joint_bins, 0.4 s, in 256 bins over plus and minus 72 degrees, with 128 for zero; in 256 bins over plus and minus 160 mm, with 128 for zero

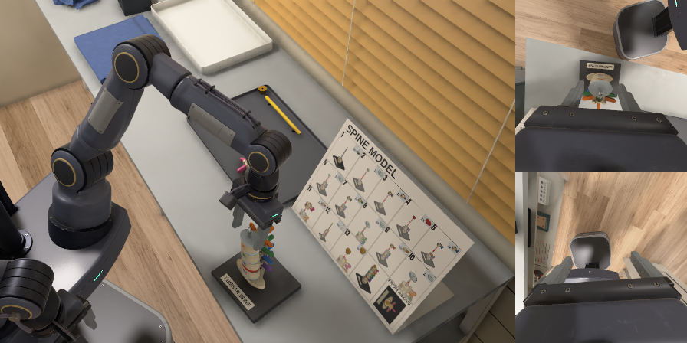R joints -20 8 3 104 -19 77 30, 370 -152 1042, 0 0 -100, 0 -100 0, 110. L joints 2 26 0 78 -7 81 71, 495 244 1009, -8 -23 -97, -94 33 0, 63. Torso joints 466. Base. Camera 866 -298 1981, -35 55 -76, 85 53 -1

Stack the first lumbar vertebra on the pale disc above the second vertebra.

128 128 128 128 128 128 128 255 129 125 128 114 129 145 124 138 128 128 128 128
